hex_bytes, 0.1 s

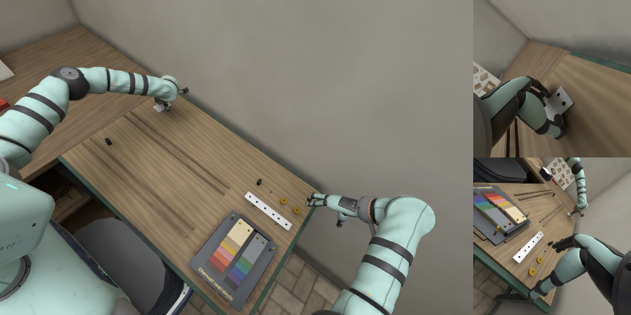R 317 574 177, 0 100 0, -79 0 61, 81, tips 13 -10 103, 18 89 104, 3 90 105. L -249 741 692, 0 100 0, 73 0 -68, 25, tips 13 -14 91, 13 -65 91, 5 -37 58. Base. Camera 1599, 10 85 51, 99 -11 0

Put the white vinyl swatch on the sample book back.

8008008008008008000008008008008008008008008008007FC8007A6800800800E0D7FF7F47FD800800800800800800800800800
